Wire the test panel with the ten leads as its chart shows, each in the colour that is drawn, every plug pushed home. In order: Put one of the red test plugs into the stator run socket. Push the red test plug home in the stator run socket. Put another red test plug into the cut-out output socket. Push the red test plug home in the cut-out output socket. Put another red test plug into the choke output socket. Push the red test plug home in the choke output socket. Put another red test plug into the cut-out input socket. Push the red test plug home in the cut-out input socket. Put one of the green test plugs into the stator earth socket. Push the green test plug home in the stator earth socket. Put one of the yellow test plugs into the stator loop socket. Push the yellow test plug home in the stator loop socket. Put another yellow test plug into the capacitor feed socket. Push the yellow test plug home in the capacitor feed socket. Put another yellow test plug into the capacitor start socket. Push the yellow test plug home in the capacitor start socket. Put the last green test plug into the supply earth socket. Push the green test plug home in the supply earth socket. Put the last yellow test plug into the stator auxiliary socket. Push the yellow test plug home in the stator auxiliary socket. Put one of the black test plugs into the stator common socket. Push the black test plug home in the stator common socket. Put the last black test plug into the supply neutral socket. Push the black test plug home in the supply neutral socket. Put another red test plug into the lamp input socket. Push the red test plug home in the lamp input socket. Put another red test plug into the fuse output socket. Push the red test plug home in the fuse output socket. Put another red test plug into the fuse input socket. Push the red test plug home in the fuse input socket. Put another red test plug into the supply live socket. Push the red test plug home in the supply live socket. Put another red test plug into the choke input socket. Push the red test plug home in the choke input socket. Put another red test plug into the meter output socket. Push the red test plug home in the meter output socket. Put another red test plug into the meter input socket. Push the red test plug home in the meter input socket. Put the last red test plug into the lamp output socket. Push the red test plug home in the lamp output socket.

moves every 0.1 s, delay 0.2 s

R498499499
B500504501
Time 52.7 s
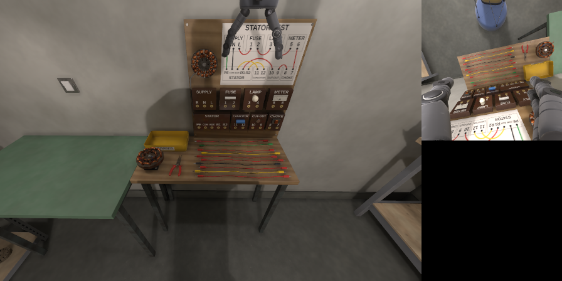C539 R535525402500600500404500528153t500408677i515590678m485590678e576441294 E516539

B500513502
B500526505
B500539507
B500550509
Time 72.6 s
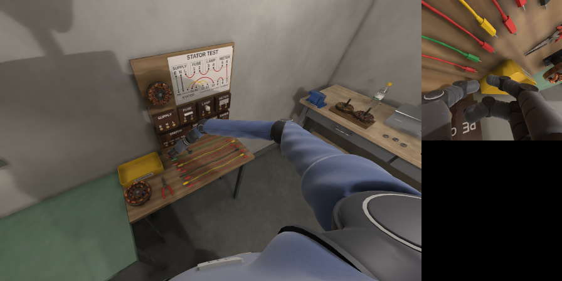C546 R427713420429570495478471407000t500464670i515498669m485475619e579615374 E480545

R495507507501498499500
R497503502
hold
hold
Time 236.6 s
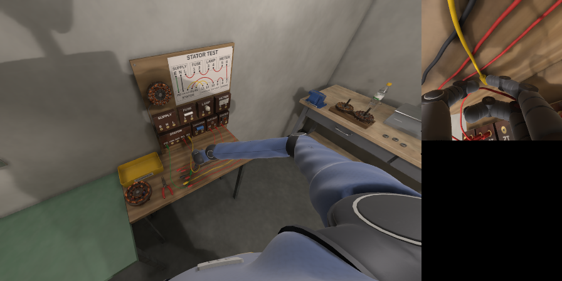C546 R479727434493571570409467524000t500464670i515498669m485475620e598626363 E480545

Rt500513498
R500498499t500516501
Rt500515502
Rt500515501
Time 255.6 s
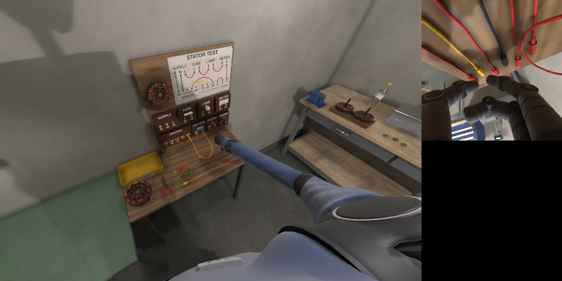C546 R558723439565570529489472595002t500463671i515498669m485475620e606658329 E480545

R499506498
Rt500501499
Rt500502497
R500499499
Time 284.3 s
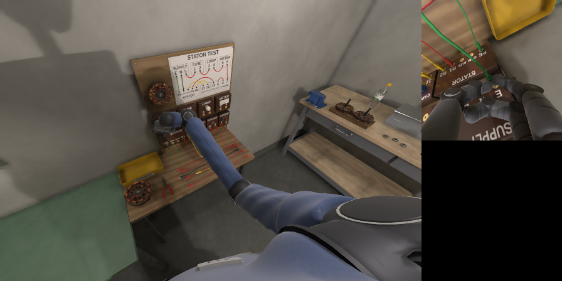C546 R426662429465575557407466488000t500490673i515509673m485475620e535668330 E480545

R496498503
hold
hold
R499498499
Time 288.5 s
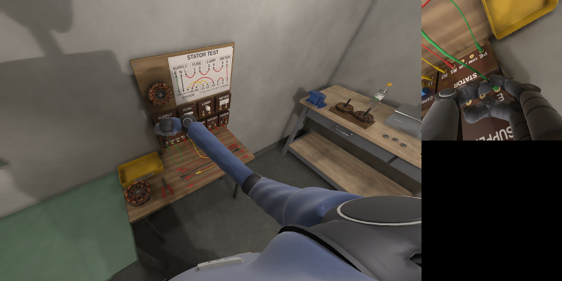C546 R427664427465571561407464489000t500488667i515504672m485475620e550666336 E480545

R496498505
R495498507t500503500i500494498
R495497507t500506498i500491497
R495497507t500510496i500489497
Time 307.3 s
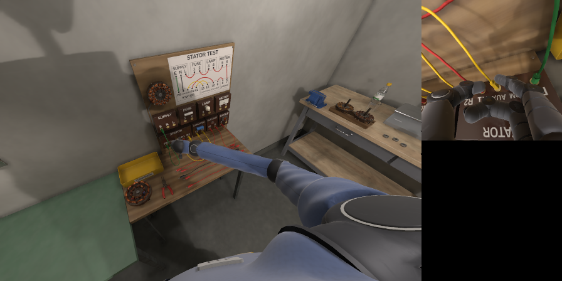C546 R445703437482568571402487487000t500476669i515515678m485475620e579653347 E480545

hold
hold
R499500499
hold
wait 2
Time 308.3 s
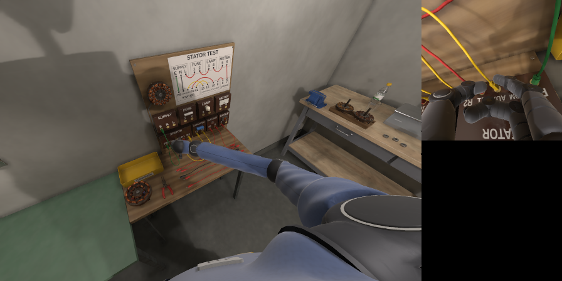C546 R445703438482569571402487487000t500482669i515507675m485475620e579653347 E480545

Rt500509496i500489493
Rt500510494i500486491
Rt500510494i500483489
Rt500510494
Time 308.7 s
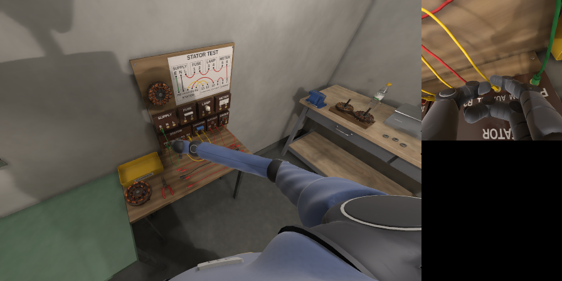C546 R445703438482569571402487487000t500488668i515504672m485475620e579653347 E480545

Rt500510494i500483490
hold
hold
R498498501
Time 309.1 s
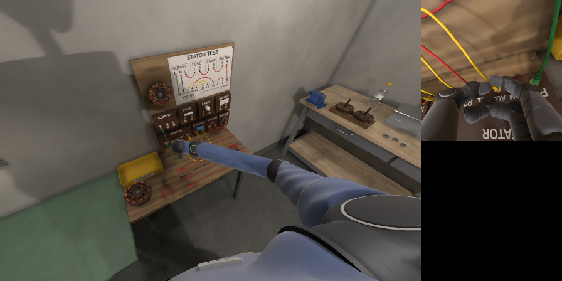C546 R445703438482569571402487487000t500488667i515504672m485475620e579653347 E480545

R497499503501499500500
R495498505
R495497507
R494497507
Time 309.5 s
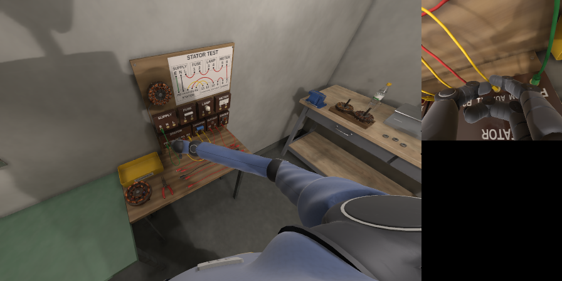C546 R444703439481568571402488486000t500488667i515504671m485475620e578652348 E480545

R494497507t500504501i500494499
R496499506t500507499i500491498
R497500505t500510497i500488497
R498501506t500514493i500487495
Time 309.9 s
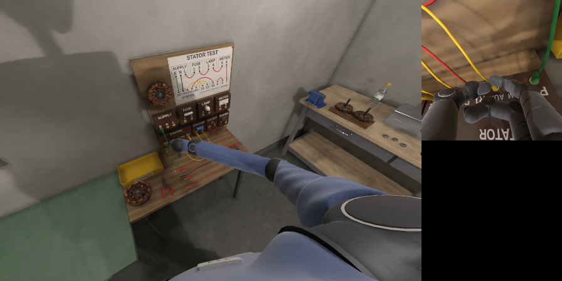C546 R443703440481568571402488486000t500487667i515503672m485475620e576652349 E480545

R498502507t500516492i500485494
R497501507t500518491i500484491
R497499506
R498499504
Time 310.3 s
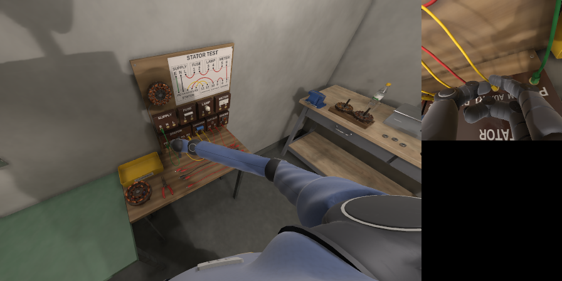C546 R443703441481568571402488486000t500487667i515503672m485475620e576653349 E480545

R499499503t500505499i500495496
R499499501t500507497i500493495
R499499500t500510495i500490493
Rt500511494i500486492
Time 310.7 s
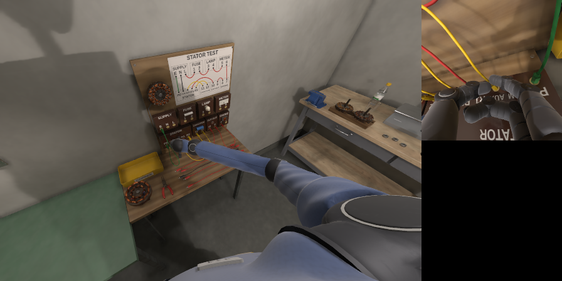C546 R444703440481568571402488486000t500488667i515504672m485475620e577653348 E480545

Rt500512493i500484490
Rt500513492i500484491
hold
Rt500489501i500505504
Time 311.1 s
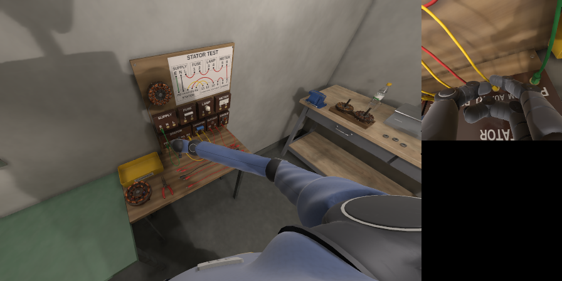C546 R444703440481568571402488486000t500488667i515504671m485475620e577652348 E480545

Rt500483503i500507505
Rt500486502i500506505
Rt500485501i500506504
Rt500490501i500504504
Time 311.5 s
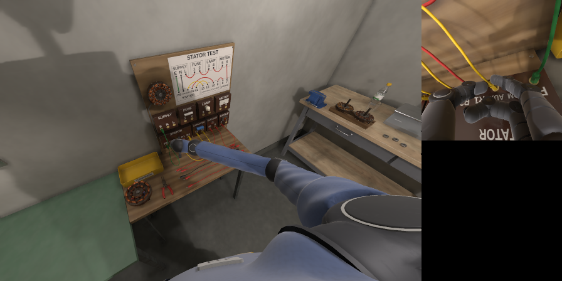C546 R444703440481568571402487486000t500475668i515509675m485475620e577652348 E480545

Rt500495502i500501503
Rt500499501i500498499
R500499499t500501501i500496498
Ri500497498
Ri500497498
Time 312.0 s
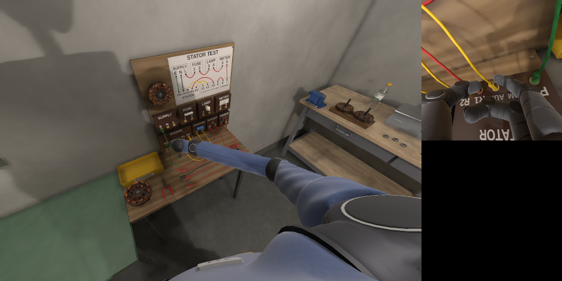C546 R444703440481568571402487486003t500468670i515511678m485475620e577652348 E480545

Ri500495497
Ri500494497
Ri500494497
R500497498
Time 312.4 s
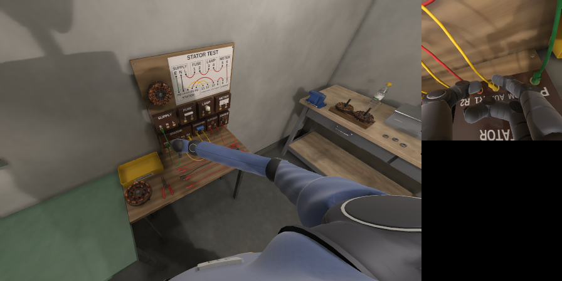C546 R444703440481568571402487486001t500468670i515508676m485475620e577652348 E480545

R502490493i500496499
R506483489i500499501
R516480494i500502502
R528481503i500503502
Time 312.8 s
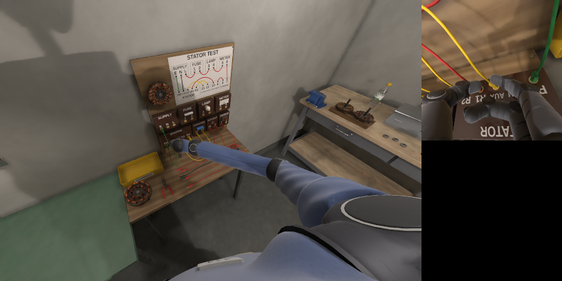C546 R445701438481568571402488486000t500468670i515506675m485475620e578652348 E480545

R535484510i500503501
R536486511e524500491
R538487509500501500500
R538488501500502500500
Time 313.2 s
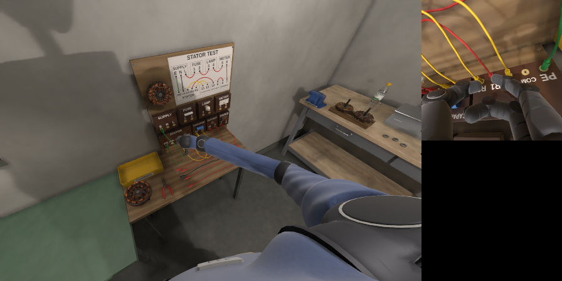C546 R456694440481568571402487486001t500468670i515508677m485475620e586653344 E480545

R536492482500504500500
R531495463500505500500
R529498452500507500500
R528499452500508500500
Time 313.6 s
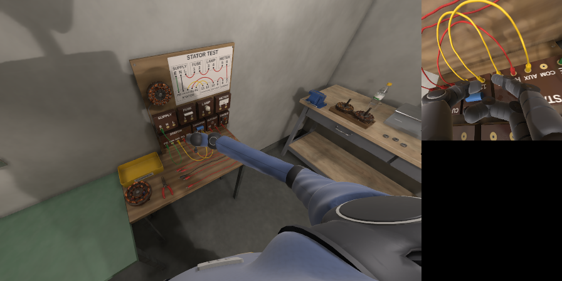C546 R472690437483568571401487489001t500468670i515509677m485475620e598654338 E480545

R530503458500512501500
R532505468500516501500
R531507482499518502500
R528508495499520502500
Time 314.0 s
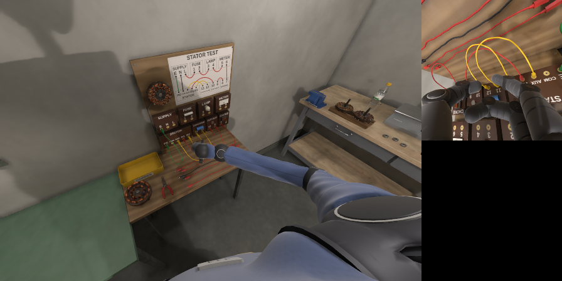C546 R487691418494568573401485506001t500468670i515509677m485475620e615647335 E480545

R526509504499521502500
R524508510500520501500
R522508512500520501500
R522508513500521502500
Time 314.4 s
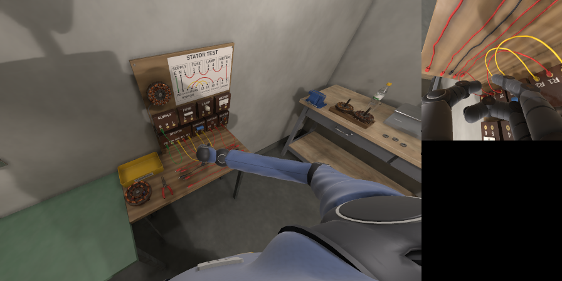C546 R499695419512569571408482534001t500468670i515509677m485475620e615645337 E480545

R523509514500521502500
R523509513500520502500
R523507514501520502500
R523508514501520501500
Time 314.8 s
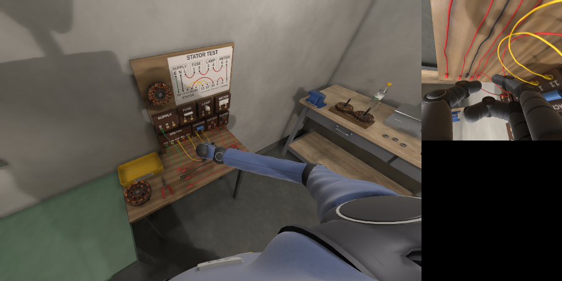C546 R509699425530570565422479559001t500468670i515509677m485475620e611648337 E480545

R522508514502520501500
R522508514502520502500
R523507514502520502500
R524508514501520501500
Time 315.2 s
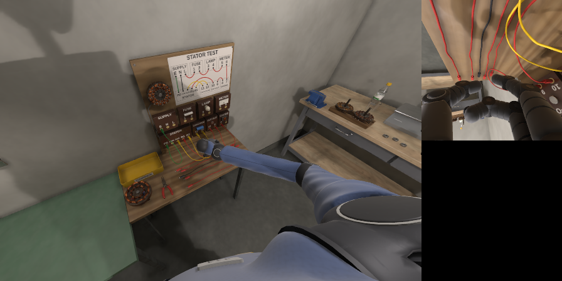C546 R520703431546570555443476578001t500468670i515509677m485475620e606649339 E480545

R523511514501520501500
R524515515502519502500
R525523516502516502500
R525529517501513501500
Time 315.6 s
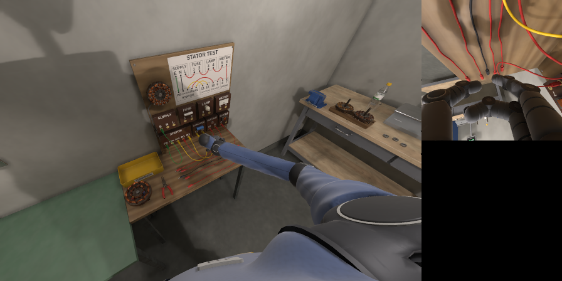C546 R531709437558570541468473591001t500468670i515509677m485475620e600651340 E480545

R528524518501508500500
R529514519501503500500
R528506518
R523503515
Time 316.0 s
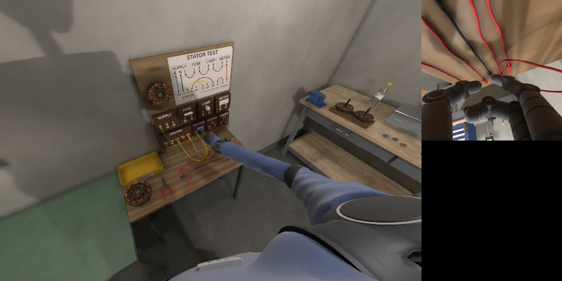C546 R541718444563570534481472594001t500468670i515509677m485475620e597653339 E480545

R516500510
R511499506
R505498503
hold
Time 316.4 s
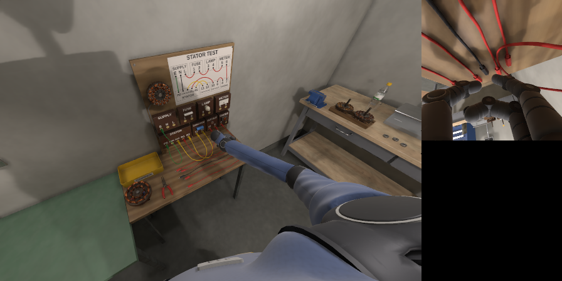C546 R550720450562571534481472594001t500468670i515509677m485475620e599654337 E480545

R499498499
hold
Rt500495500i500492494
hold
Ri500492494
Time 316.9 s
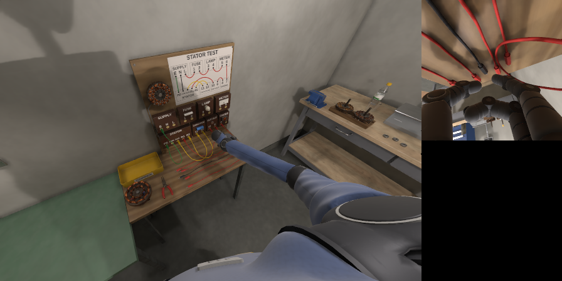C546 R551720451562571534480472594001t500468670i515508677m485475620e600654337 E480545

Ri500495496
hold
hold
hold
hold
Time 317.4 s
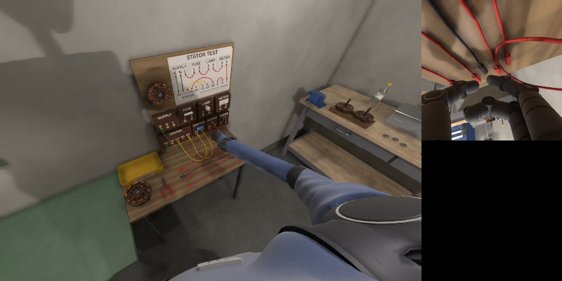C546 R551720451562571534480472594001t500463670i515498669m485475620e600654337 E480545

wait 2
R499502499500503500500
R499506498500506500500
R498510498500506500500
R498512499500505500500
R499511499
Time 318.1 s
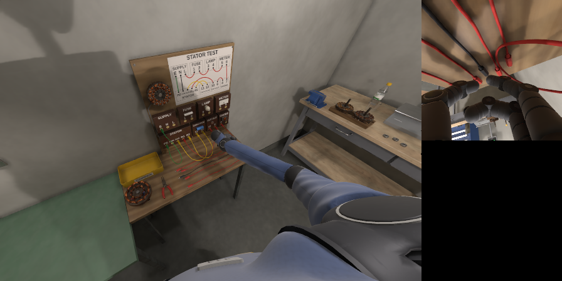C546 R551722451564571531486472595001t500463670i515498669m485475620e598654338 E480545

R500508498
R500504498
hold
hold
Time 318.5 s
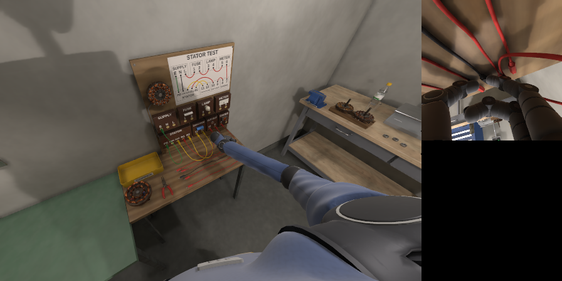C546 R551727450565571528489472595000t500464670i515498669m485475620e594655338 E480545

hold
Rt500519499
Rt500518500
R500499498501501500500t500518499
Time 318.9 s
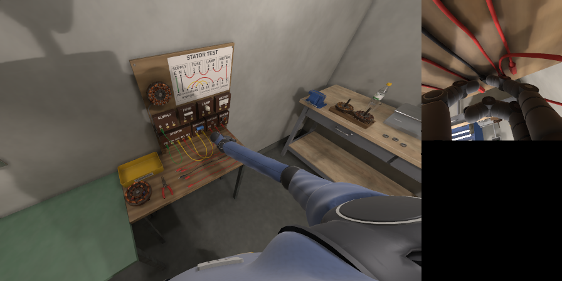C546 R551727451565571528489472595000t500464670i515498669m485475620e594656338 E480545

R500498498t500519496
Rt500522492i500495498
Rt500523490i500490495
Rt500523489i500484492
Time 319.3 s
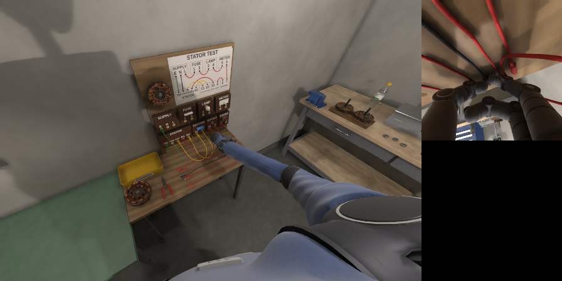C546 R551727450565571528489472595000t500483671i515504671m485475620e594655338 E480545

R499498499t500523490i500483491
Ri500483490
hold
hold
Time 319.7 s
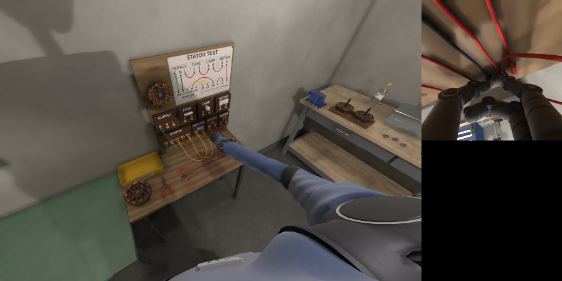C546 R551727450565571528489471595000t500489672i515509673m485475620e594655338 E480545

hold
hold
R500496499
R499494499
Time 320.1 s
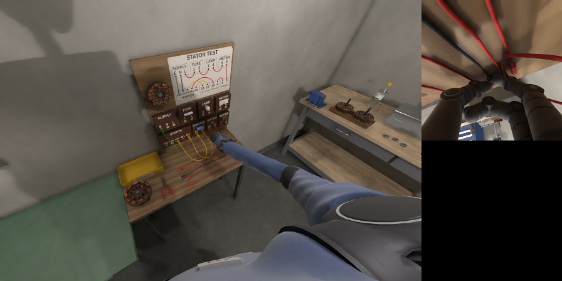C546 R551727450565571528489471595000t500490673i515510673m485475620e594655338 E480545

R499491499
R496489497
R486488492
R474488486
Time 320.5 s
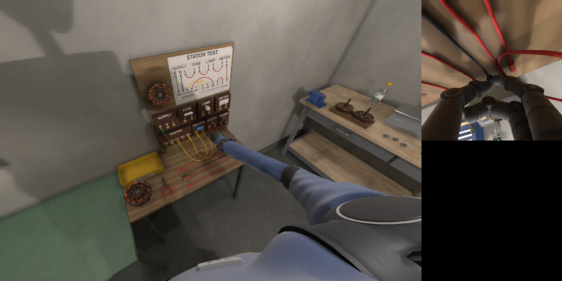C546 R551725450565571528489471595000t500490673i515510673m485475620e595655338 E480545

R465487482500499499500
R465483483500498499500
R484470494499495500500
R509459506499493500500
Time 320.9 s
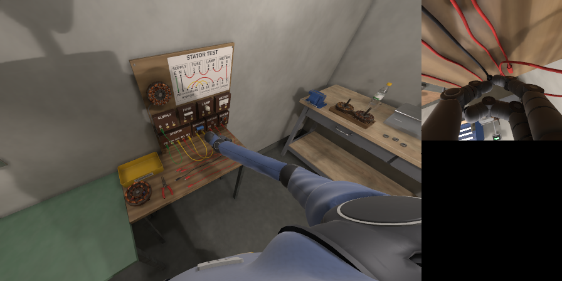C546 R538720444565570530487471595000t500490673i515510673m485475620e592654341 E480545

R525453514499491500500
R529453516500491500500
R528453516500491500500
R527453517500490500500
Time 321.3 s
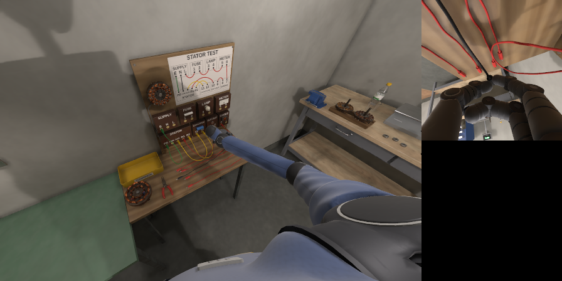C546 R545702449560571537476472593000t500490673i515510673m485475620e603650340 E480545

R527454517500490499500
R528454516500490499500
R528453516500491499500
R526455515500490499500
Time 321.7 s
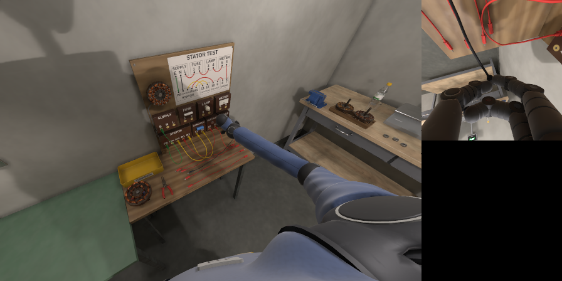C546 R555685456555571544464473589000t500490673i515510673m485475620e610648337 E480545

R518458511500488499500
R506465503500486499500
R483482490501484499500
R463500479501484499500
